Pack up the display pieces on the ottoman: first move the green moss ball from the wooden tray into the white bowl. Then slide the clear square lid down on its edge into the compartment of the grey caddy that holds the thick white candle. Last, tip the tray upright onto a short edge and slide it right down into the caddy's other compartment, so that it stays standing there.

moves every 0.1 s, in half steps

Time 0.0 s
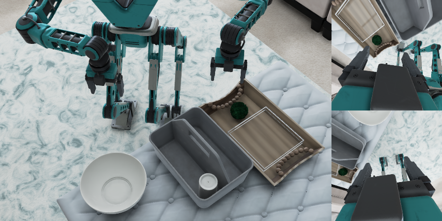C553 R438774481500600500402500519094e376729520 L547777492500600500402500518094e583731555

hold
R491500503 L504510506498498499500
R477500507 L508524513496496499500
R459500510 L514538521496494499500
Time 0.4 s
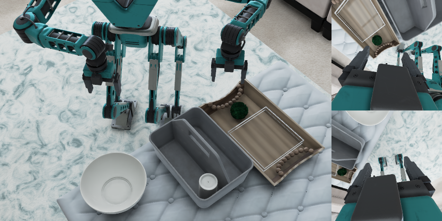C553 R435774482500600500402500519094e374729521 L548780494500600498401501516094e582737557

R445500514 L519550527495492496500
R431500520 L523562535493490496500
R417500524 L526570538493488496500
R410500526 L529574541491488495500
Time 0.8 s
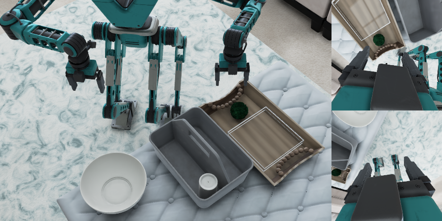C553 R418774487500600500402500519094e360730527 L553795501504600493400504508094e579754570

R410500526 L528574543491488495500
R419500522 L529574541491488495500
R431500518 L528576538492488493500e473522571
R447500515 L526578531493488496500e475516559
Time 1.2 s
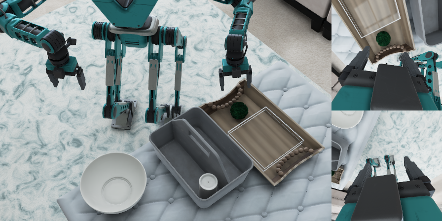C553 R401774491500600500402500519094e346730537 L560812510508599487400508498094e572762587

R461500511 L522578522493490496500
R477502505 L518572510495492496500
L510560501496494499500
R500500500 L508546496496496499500
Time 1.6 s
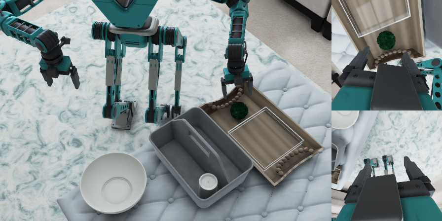C553 R397774492500600500402500519094e343730541 L563827512511598484401510492094e568766593

L506534496
L501520496
L501508498
hold
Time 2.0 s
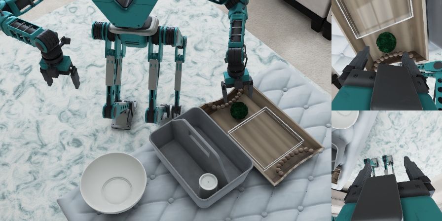C553 R397774492500600500402500519094e343730541 L564830511511598483401510492094e567768593

hold
L501516496498500499490
L504536493
L507554490
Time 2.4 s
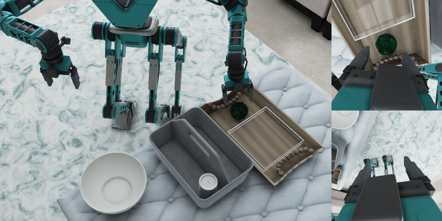C553 R397774492500600500402500519094e343730541 L565836510512598483401510492088e566769592

L510560489
L507556490
L505546491
L504534493
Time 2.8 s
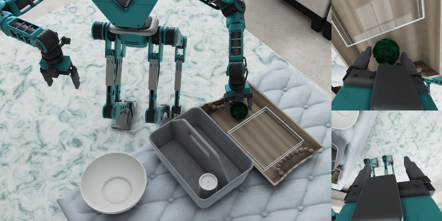C553 R397774492500600500402500519094e343730541 L566848508512598483401510492084e563773589

L503520497
L500510500
hold
hold
hold
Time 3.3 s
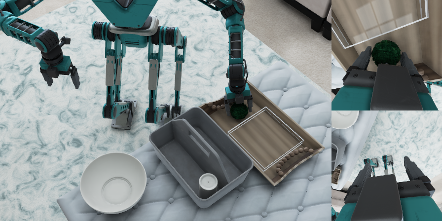C553 R397774492500600500402500519094e343730541 L566850508512598483401510492084e563774588

L501502498500498500497
L503504499
L502504501
L500504500
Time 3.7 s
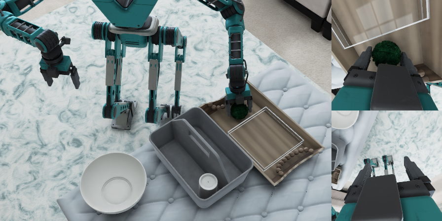C553 R397774492500600500402500519094e343730541 L566850508512598483401510491081e562775587

L500506500500500500497
L501506498
L500502500500500500497
L500500500
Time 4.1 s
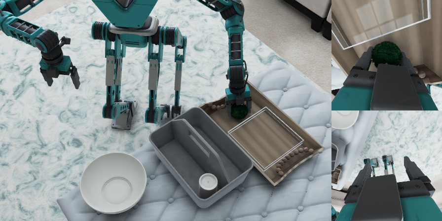C553 R397774492500600500402500519094e343730541 L566851507512598482401510491075e562775587

L500500500502500501497
hold
L500500500500502500497
hold
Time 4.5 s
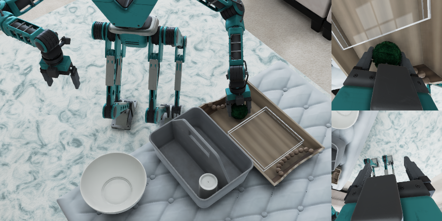C553 R397774492500600500402500519094e343730541 L566851507511598483401510492072e562775587

hold
L500480500500500500497
L497458501498502499500
L497440501
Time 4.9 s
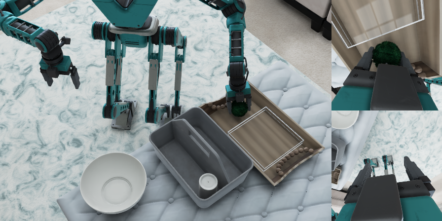C553 R397774492500600500402500519094e343730541 L566845508511598482401510493070e564773588

L496426501497504501497
L489414496497506503500
L478406491497506503500
L464408480497506501497
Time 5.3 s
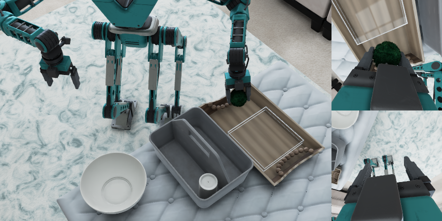C553 R397774492500600500402500519094e343730541 L562825506509597479400509496068e568767591

L452414472497508501500
L445418468497508503500
L441422467495506503497
L440424464495506503500
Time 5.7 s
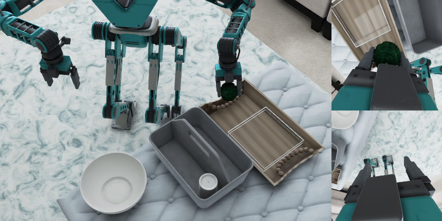C553 R397774492500600500402500519094e343730541 L550807499507597475400507502067e571765582

L438428463497508503500e520480431
L429436458495510503497
L422448454494510504500
L417468452494510504500
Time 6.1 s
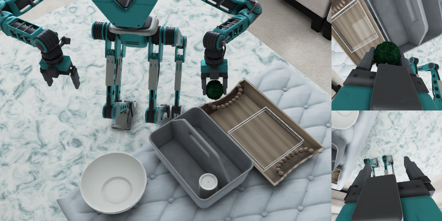C553 R397774492500600500402500519094e343730541 L534794490503596472401505509065e575761565

L413486449494510504497e478512413
L410496446492510504500e457534417
L406500445492512504500e443544421
L406500447492512506500
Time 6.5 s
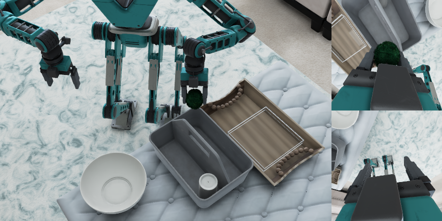C553 R397774492500600500402500519094e343730541 L514793478498594467401504516064e566766546

L406498447494512506497
L406498447494512504500
L408500447492512504500
L410500448492512504500
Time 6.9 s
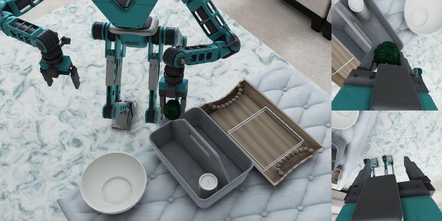C553 R397774492500600500402500519094e343730541 L493793466492593463403502525062e550772531

L410500448492510504497
L408504447492510504500
L409512450492512504500
L415528452492510504500
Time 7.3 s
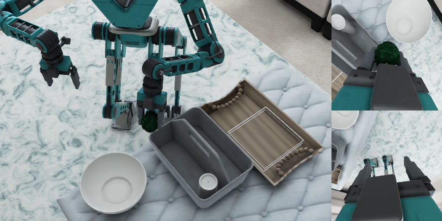C553 R397774492500600500402500519094e343730541 L473794455487590459406501533061e534774521

L420546455494510504497
L427560460494510504500
L433568462494508504500
L438570463494508504500
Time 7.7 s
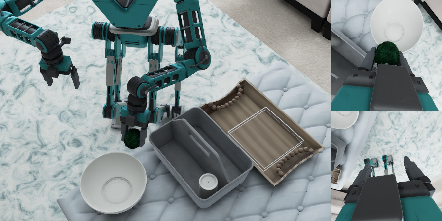C553 R397774492500600500402500519094e343730541 L456807446482589457408500539060e521775518

L443568467495508503497
L452558474495506503500
L459548478497504503500
L470536482
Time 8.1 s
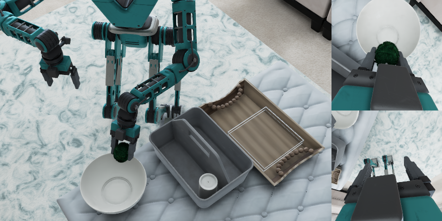C553 R397774492500600500402500519094e343730541 L446819440479587456410500543059e510776517

L481526488497502501500
L491514495497502501497
L498506499
hold
hold
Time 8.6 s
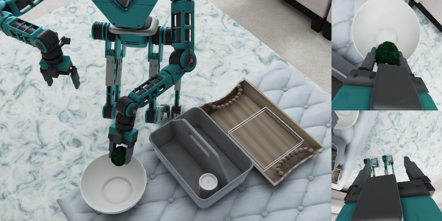C553 R397774492500600500402500519094e343730541 L444822439478587455410500544058e507776517

L499516497
L496534494
L492550491500500500497
L493560489
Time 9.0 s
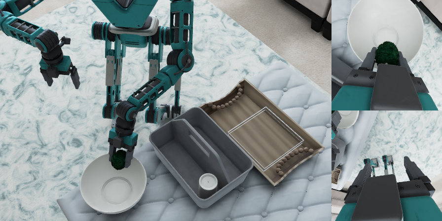C553 R397774492500600500402500519094e343730541 L443829438478587455410500544057e504776517

L493564489
L495564488
L497556489
L499544491
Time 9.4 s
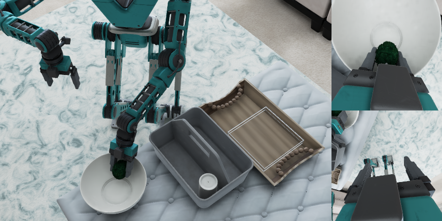C553 R397774492500600500402500519094e343730541 L442842435478587455410500544056e496774517

L500530494
L499520496
L499508497500500500497
L500502500
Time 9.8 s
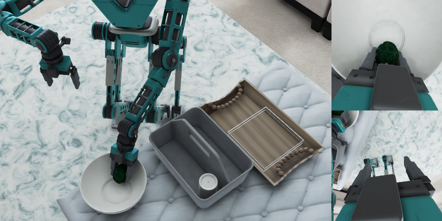C553 R397774492500600500402500519094e343730541 L442847434478587455410500544056e491772516

hold
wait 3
L500500500500500500529
hold
hold
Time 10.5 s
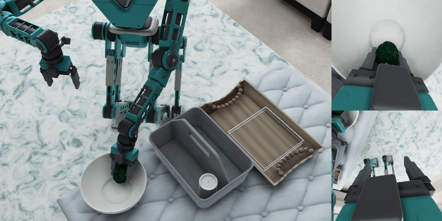C553 R397774492500600500402500519094e343730541 L442847434478587455410500544060e491772516

hold
hold
hold
hold
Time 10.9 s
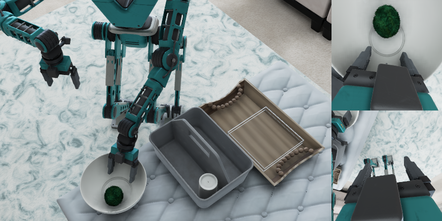C553 R397774492500600500402500519094e343730541 L442847434478587455410500544084e491772516

hold
L500496500
L502490501
L503484503
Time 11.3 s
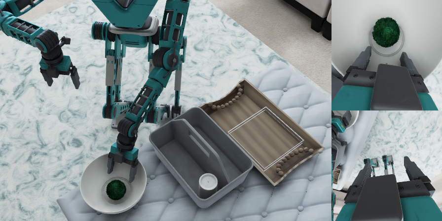C553 R397774492500600500402500519094e343730541 L442846434478587455410500544084e492772516

L503474505
L501470504
L503476503
L501484503
